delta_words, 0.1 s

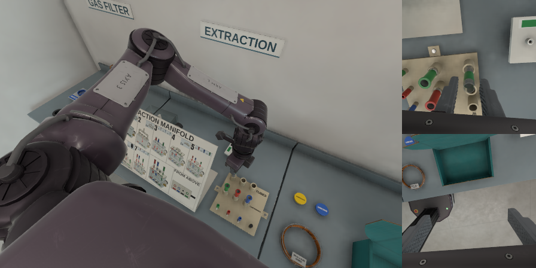R 566 249 -120, 0 100 0, 81 0 -59, 110. L 133 621 316, 0 100 0, 66 0 75, 30. Base. Head 36 52. Camera 726, 0 79 61, 100 0 0

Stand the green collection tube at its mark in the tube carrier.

R right 0 tipaway 0 L left 1 down 1 away 1 close 5 B500500500 E500500
